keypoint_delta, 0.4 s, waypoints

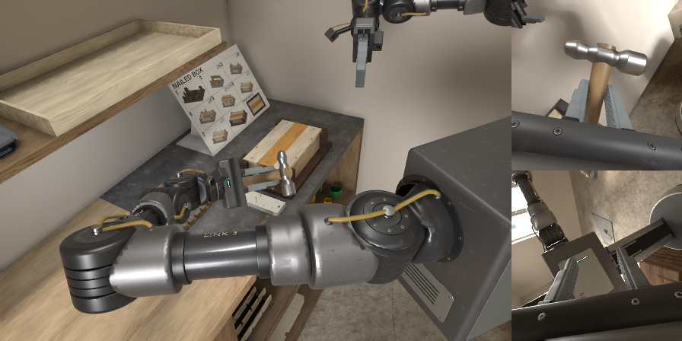R 217 376 813, -20 53 -82, 16 85 51, 54. L -13 544 664, 94 12 32, 13 75 -65, 24. Base. Camera 1589, -5 62 78, 100 9 0

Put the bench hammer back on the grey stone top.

R501500500 L453517477456521578455561549 B500500500
